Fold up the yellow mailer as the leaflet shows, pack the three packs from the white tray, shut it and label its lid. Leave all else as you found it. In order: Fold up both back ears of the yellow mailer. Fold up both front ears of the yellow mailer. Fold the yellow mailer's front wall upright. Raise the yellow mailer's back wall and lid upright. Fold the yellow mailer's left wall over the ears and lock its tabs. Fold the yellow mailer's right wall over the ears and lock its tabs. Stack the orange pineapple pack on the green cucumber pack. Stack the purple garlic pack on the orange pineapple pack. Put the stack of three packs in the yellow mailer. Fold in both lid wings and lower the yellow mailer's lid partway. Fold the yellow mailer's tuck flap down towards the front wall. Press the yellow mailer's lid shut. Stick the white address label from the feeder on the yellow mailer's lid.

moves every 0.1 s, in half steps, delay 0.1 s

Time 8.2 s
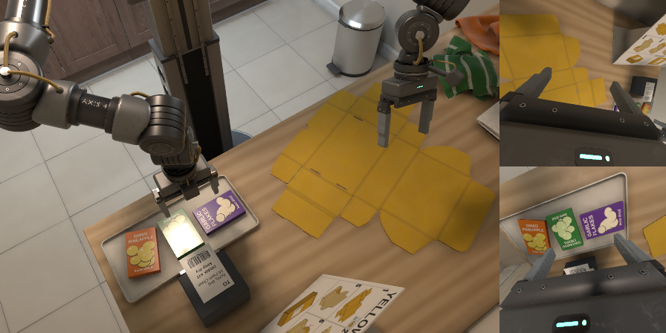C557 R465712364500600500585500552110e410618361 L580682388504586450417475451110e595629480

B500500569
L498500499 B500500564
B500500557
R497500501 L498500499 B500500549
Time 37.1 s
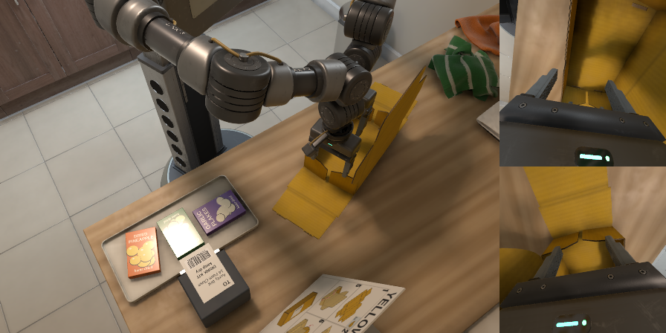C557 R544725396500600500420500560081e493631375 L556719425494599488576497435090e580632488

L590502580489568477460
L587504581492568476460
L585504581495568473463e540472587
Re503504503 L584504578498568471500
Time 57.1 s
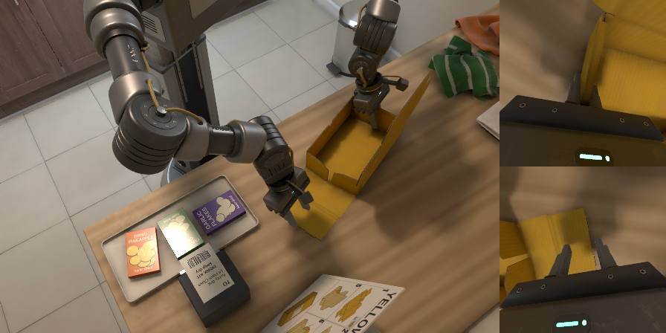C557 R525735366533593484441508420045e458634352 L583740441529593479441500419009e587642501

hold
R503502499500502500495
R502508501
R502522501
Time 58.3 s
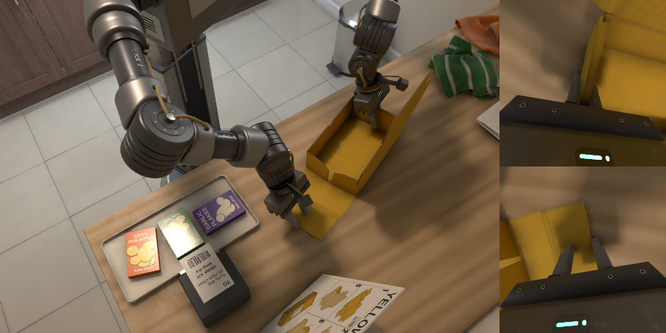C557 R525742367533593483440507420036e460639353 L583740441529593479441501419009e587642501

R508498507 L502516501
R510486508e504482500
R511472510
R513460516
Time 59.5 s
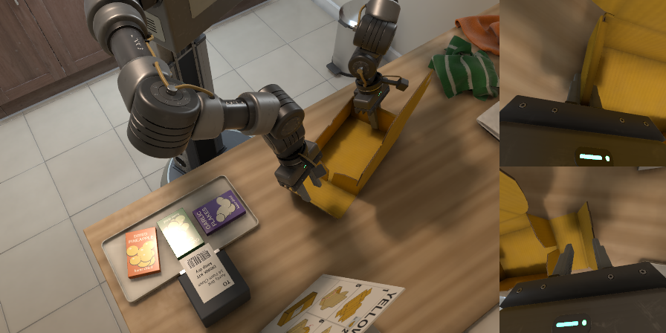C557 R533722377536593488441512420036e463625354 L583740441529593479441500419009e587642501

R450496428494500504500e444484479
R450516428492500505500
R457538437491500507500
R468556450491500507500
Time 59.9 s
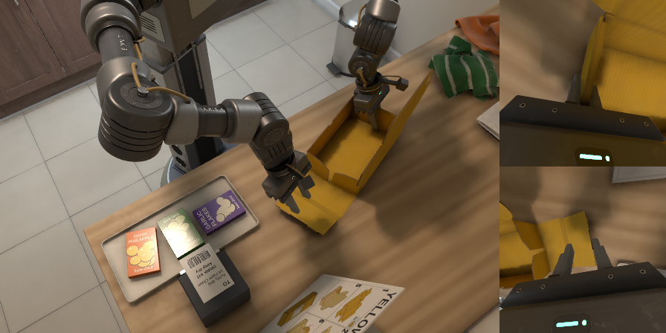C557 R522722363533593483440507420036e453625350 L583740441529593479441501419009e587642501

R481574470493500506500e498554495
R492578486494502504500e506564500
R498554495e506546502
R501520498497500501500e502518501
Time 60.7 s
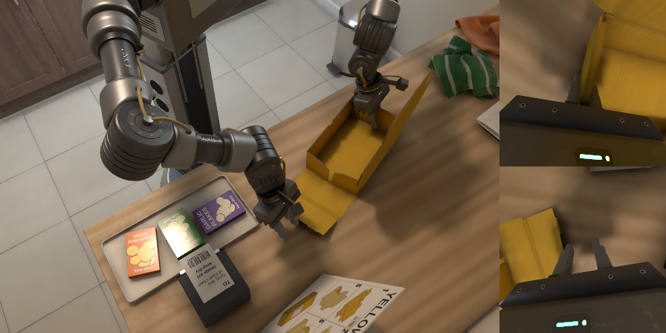C557 R518737358529593478440500420036e453636350 L583740441529593479441501419009e587642501

R502500501
hold
R502500501
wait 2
R506518500
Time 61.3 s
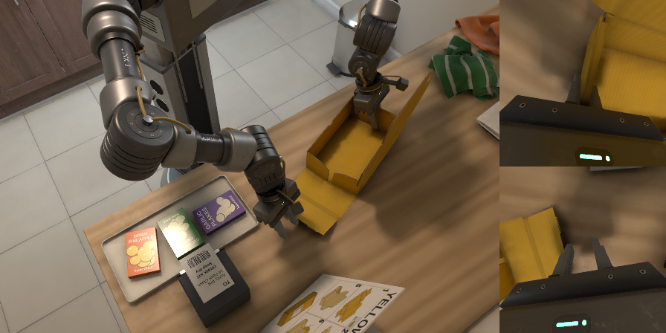C557 R518737358529593478440500420036e453636350 L583740441529593479441501419009e587642501

R509532503
R513520511503500499500
R515494516507500494500
R518470521514500490500
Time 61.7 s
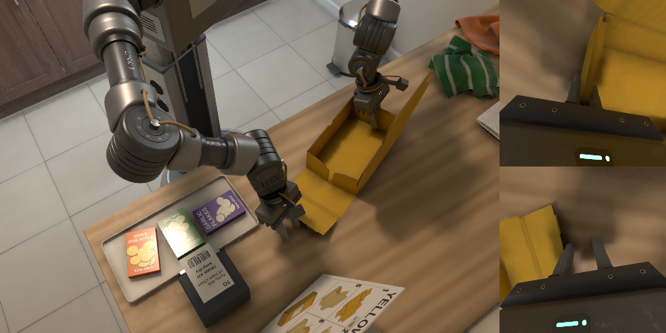C557 R519741359529593479440500420035e455639351 L583740441529593480441501419009e587642501

R525456531520498486500
R532450540521498484500
R536456546523500485500
R536482546523500483500
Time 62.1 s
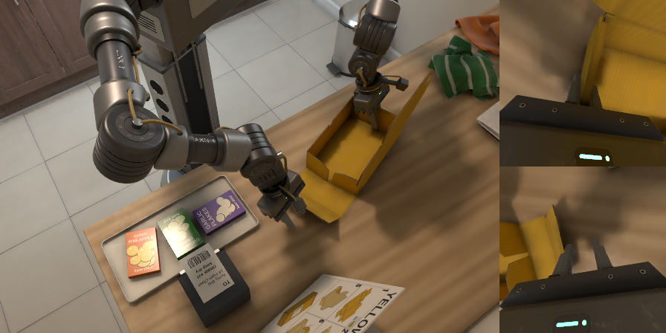C557 R524731366539592492441517421036e448636349 L583740441529593479441501419009e587642501

R537512544523500483500
R525536531518500485500e495540502
R517540517514500490500
R515510518512500492500
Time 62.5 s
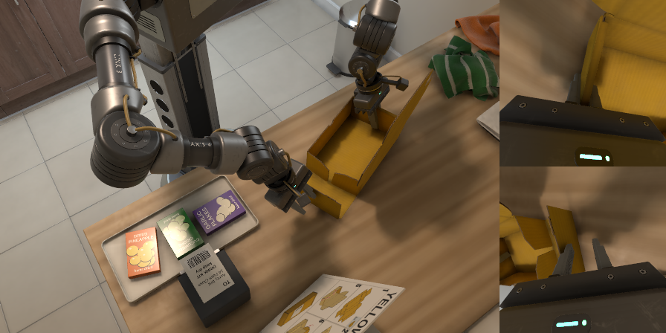C557 R530734374549587505444535425036e447642349 L583740441529593480441501419009e587642501

R521474525512500492500
R529456536512500490500
R536456546515500488500
R541468551520498486500
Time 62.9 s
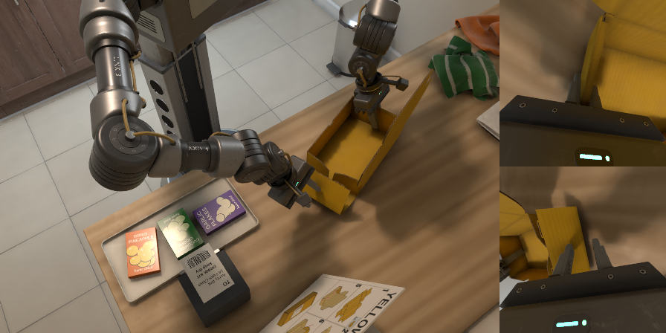C557 R534728380555583512447546429036e446642349 L583740441529593480441501419009e587642501

R542484554523498483500
R544496555519500488500e521522508
R543502557508500495500
R538508548493500506500
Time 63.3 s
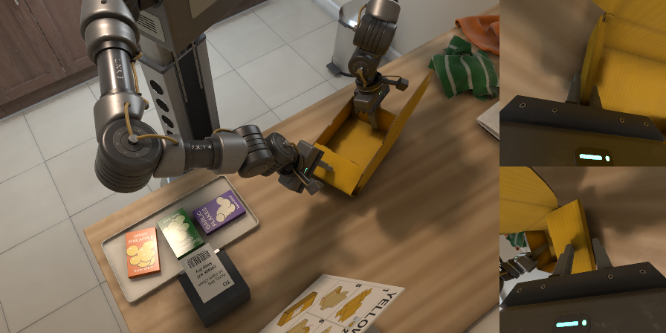C557 R543724391562575523452560436036e451646350 L583740441529593480441501419009e587642501

R527514531479500516500
R517516517473500522500
R510518508470500523500
R506518502470500523500
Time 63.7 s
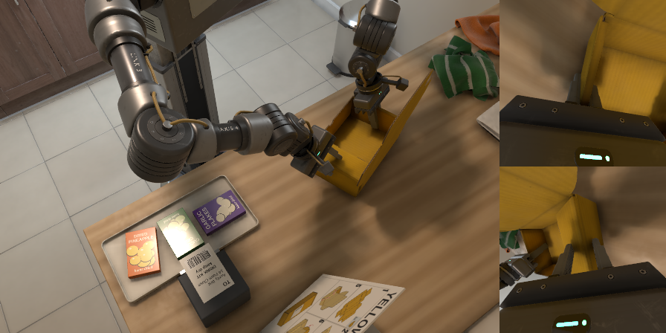C557 R547726397556582514448548430036e463643354 L583740441529593480441501419009e587642501

R506518502470500523500
R506522502470500523500
R506526500470500523500e585480559
R504536500471500521500
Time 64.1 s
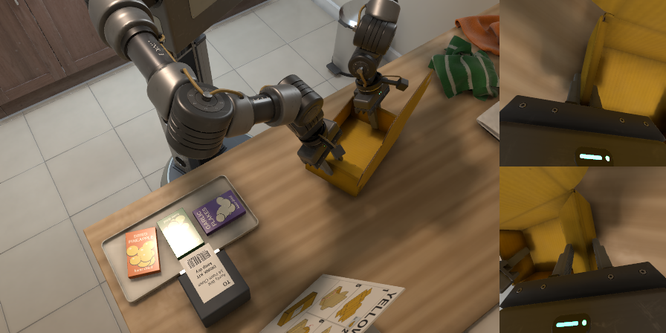C557 R548729398540591493441520421036e483636366 L583740441529593480441501419009e587642501

R505542498473500520500
R509548493484500515500
R515544488495500509500
R512530490
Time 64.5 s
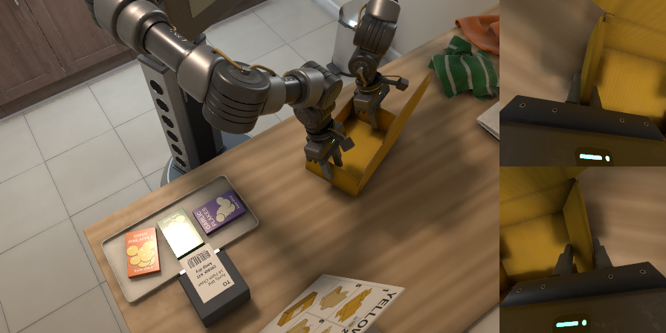C557 R549737398529594479440501420037e493639375 L583740441529593479441500419009e587642501

hold
hold
hold
R502504494500500500495
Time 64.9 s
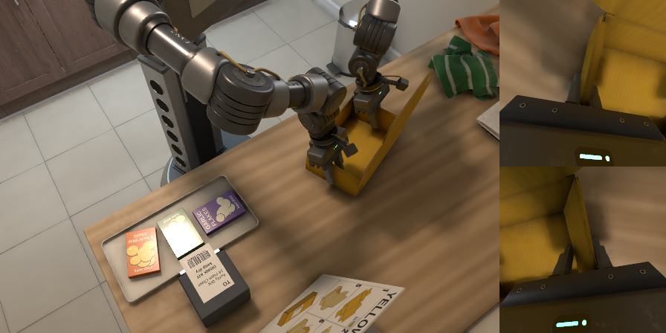C557 R550739397528594480441500420036e494640376 L583740441529593480441501419009e587642501

hold
R502504490498500499495
R500506487497500497500
R500506483498502495495
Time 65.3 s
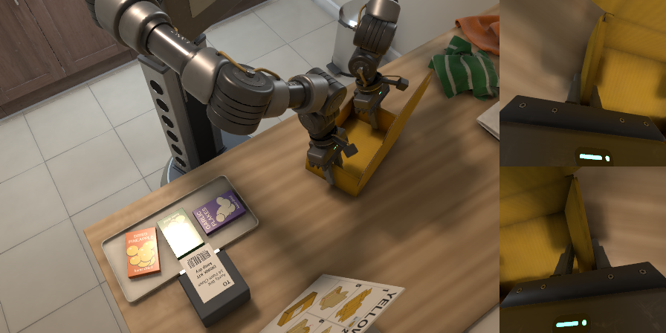C557 R550739397528594479441500419033e494640375 L583740441529593479441500419009e587642501

R499506478496502494495
R499508478496500494495
L502516501499500497500
R500508483498500495495
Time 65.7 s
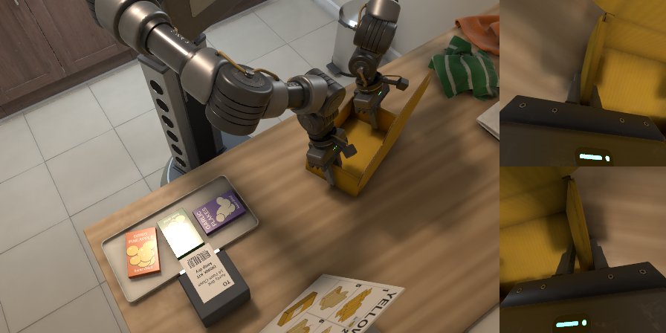C557 R549739396528594479440500420028e493640375 L583740441529593479442500419009e587642501

hold
R501508485497498497495
hold
R502506488497498497495
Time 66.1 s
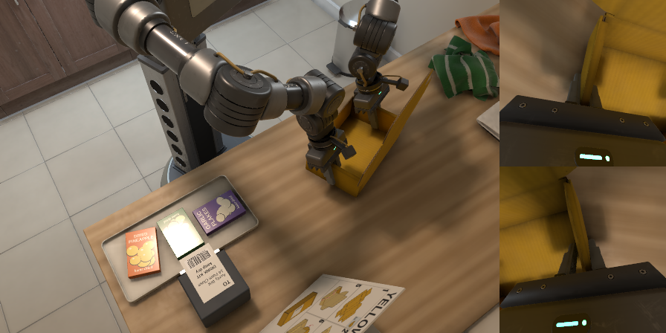C557 R549739395528594479440500420022e493640374 L583740441529593479442500419009e587642501

hold
R504506489497500497495
hold
R505506491497500497495
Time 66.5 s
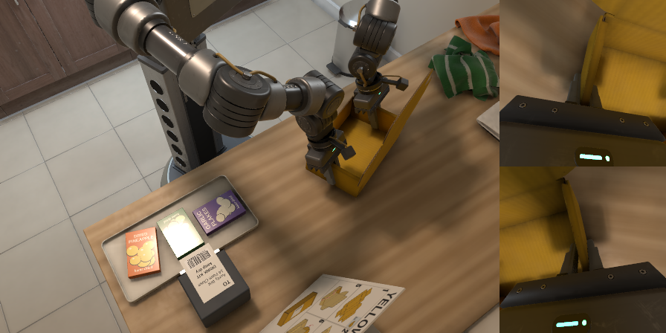C557 R549739395529593479440500420017e492640374 L583740441529593479442500419009e587642501

hold
R505506493497500497495
hold
hold
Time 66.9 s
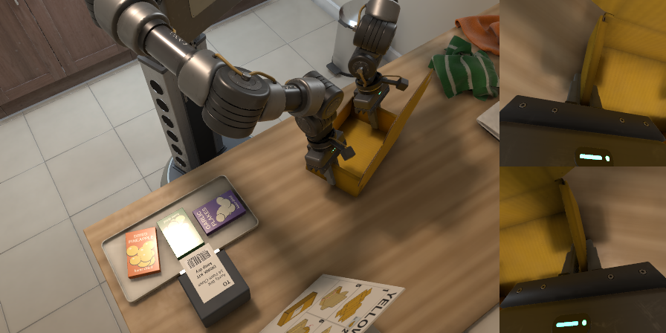C557 R549739395529593479440500420014e492640374 L583740441529593480442500419009e587642501

R506506496497500497496
R506506496498500499514
R506508500501500503500
R507508505502500505500
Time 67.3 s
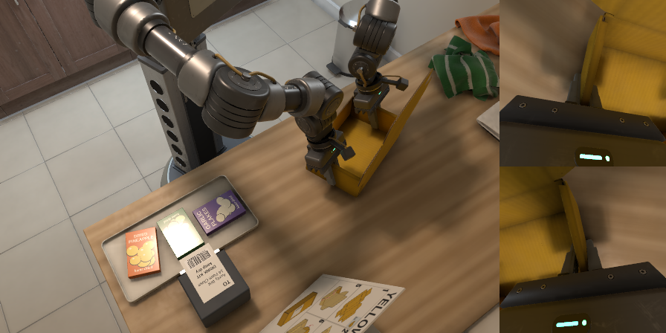C557 R549739395528594479441500420028e492640374 L583740441529593480442501419009e587642501

R508508507504500506500
R506506507502502505500
R506504502501502503500
R504504500
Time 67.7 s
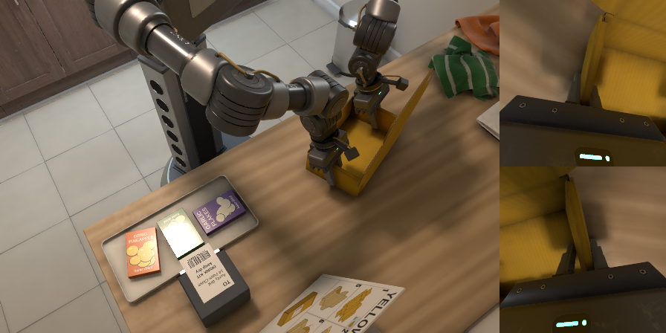C557 R549740396525595481440500420028e493640375 L583740441529593480442500419009e587642501

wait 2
R503504497500500500495
hold
R502502494497500497500
R502502490496500494505
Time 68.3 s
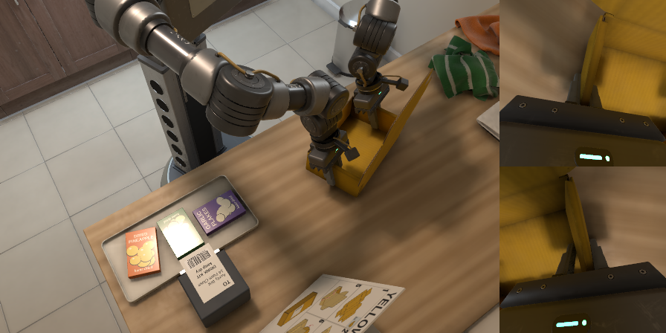C557 R549740396525595481440500420024e493640375 L583740441529593480442500419009e587642501

R502502490495500492505
R502502488493500491505
R503502491495500492505
R503504493496500494505
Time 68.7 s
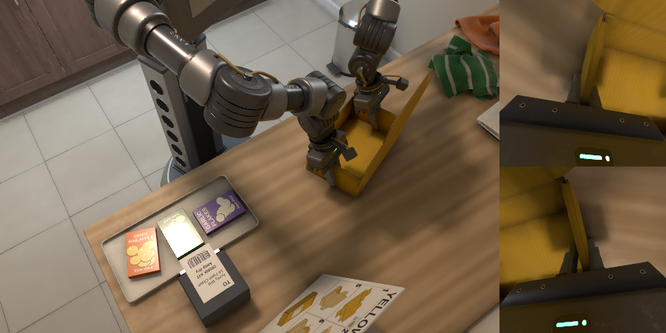C557 R549740395528594479440500420018e492640374 L583740441529593479442500419009e587642501

R505504493496498494505
R504504495496498494505
R504504495495498496505
R504504495495500496505
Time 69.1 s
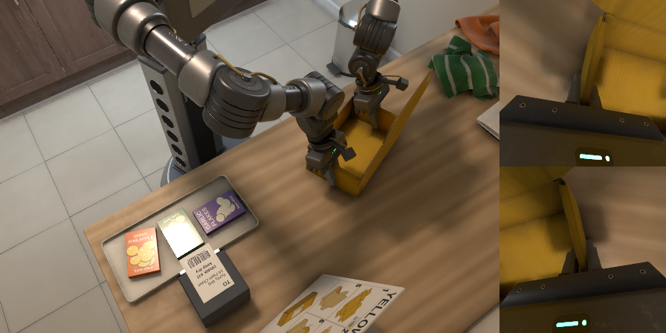C557 R549740394528594479440500420013e492640374 L583740441529593480442500419009e587642501

R506504496497500497505
R505504498498500495505
R505504498497500497505
R505504498497500497505
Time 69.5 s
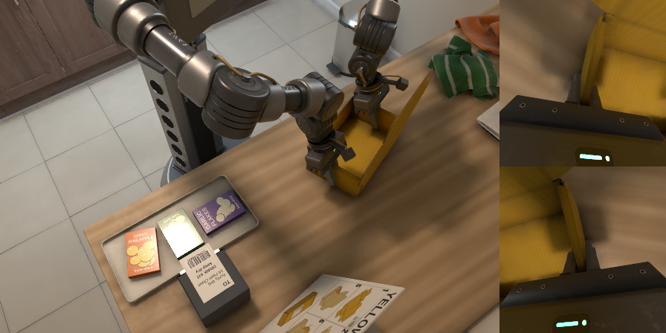C557 R549740394529594479440500420010e492640374 L583740441529593480442501419009e587642501

R507504498497500497505
R507504498497500497505
R507504498497500497505
hold
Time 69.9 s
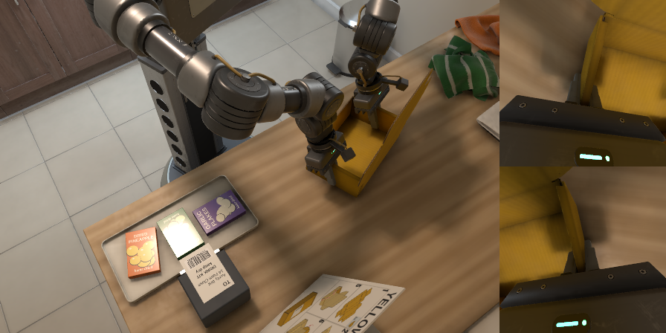C557 R548740394529593479441500420009e492640374 L583740441529593480442501419009e587642501

R506504500497502497505
hold
R506504500498502495509
R507506498495502492500
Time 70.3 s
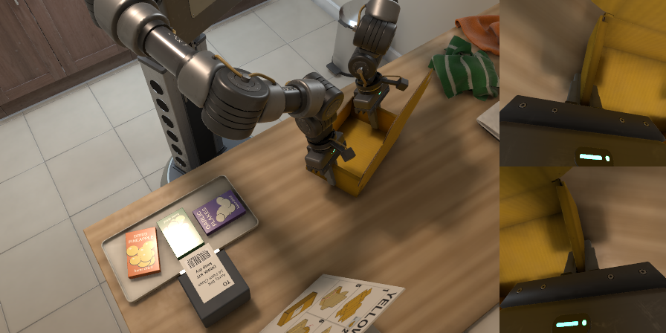C557 R548740394529593479441500420009e492640374 L583740441529593480442501419009e587642501

R507510498492500488500
R505518498492500488509
R504528500e504520508
R504536500
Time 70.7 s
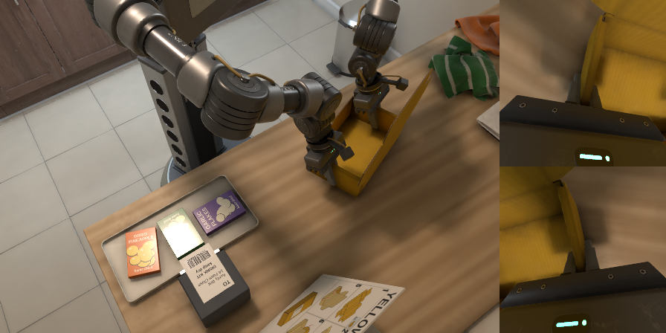C557 R549739394531592477440500420010e491641373 L583740441529593480442501419009e587642501

R504544500
R504544500494498493509
R505546498
hold
